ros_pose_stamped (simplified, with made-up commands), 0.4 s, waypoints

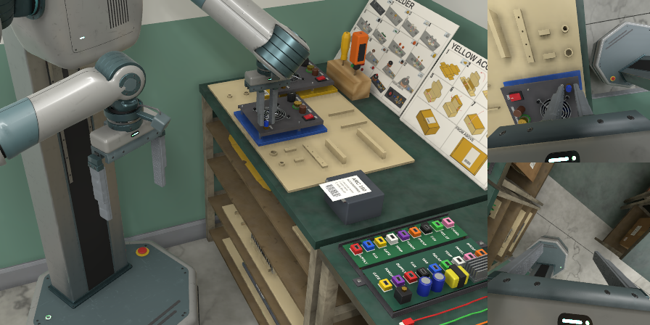R 467 -232 300, 0 0 -100, 0 -100 0, 128. L 256 466 78, 0 0 -100, -48 -88 0, 26. Base. Camera 1230 -819 1027, -52 63 -57, 77 64 1
right_pose: {position: {x: 0.4674, y: -0.2323, z: 0.3000}, orientation: {x: -1.000, y: 0.000, z: 0.001, w: 0.001}}
right_gripper: {position: 0.1280}
left_pose: {position: {x: 0.2560, y: 0.4658, z: 0.0777}, orientation: {x: -0.969, y: 0.246, z: -0.001, w: 0.002}}
left_gripper: {position: 0.0255}
base: {forward: 0.0000, left: 0.0000, turn_left: 0.000}

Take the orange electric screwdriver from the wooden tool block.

right_pose: {position: {x: 0.4674, y: -0.2327, z: 0.2994}, orientation: {x: -1.000, y: 0.000, z: 0.001, w: 0.001}}
left_pose: {position: {x: 0.2616, y: 0.5188, z: 0.1247}, orientation: {x: -0.943, y: 0.332, z: -0.001, w: 0.001}}
left_gripper: {position: 0.0637}
